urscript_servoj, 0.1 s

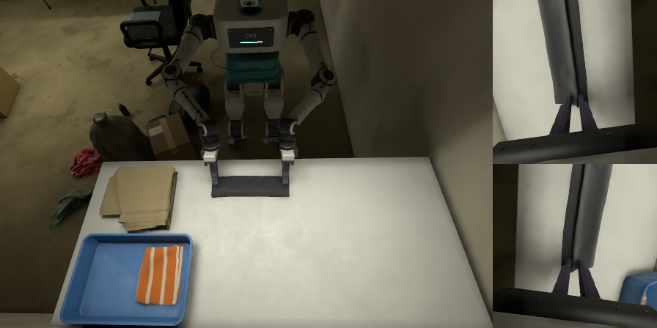R joints 85 21 -93 59 69 -62 -46, 713 -166 842, 47 0 -88, 88 0 47, 18. L joints 74 17 -70 57 -128 72 130, 712 144 842, 47 0 -89, -89 0 -47, 18. Torso joints 309. Base. Camera 1192 35 1869, -48 -5 -88, -2 100 -5
servoj([1.4832, 0.3672, -1.6262, 1.0285, 1.2110, -1.0827, -0.8074]) # right
rq_move(219) # right
servoj([1.2928, 0.2886, -1.2239, 1.0027, -2.2382, 1.2603, 2.2653]) # left
rq_move(219) # left
set_torso([0.309])
set_base([0.000, 0.000, 0.0000])

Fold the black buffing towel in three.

servoj([1.4842, 0.3320, -1.6109, 0.9553, 1.2577, -1.1169, -0.8683]) # right
rq_move(227) # right
servoj([1.3117, 0.2543, -1.2146, 0.9272, -2.2011, 1.2835, 2.2171]) # left
rq_move(227) # left
